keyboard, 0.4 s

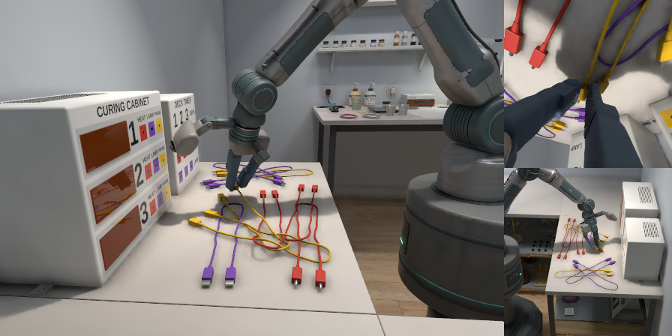R -56 273 750, -24 92 30, -91 -10 -40, 12. Base. Camera 314, -1 30 96, 100 3 0

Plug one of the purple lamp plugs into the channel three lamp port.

> d16 r10 w20 e7 x12
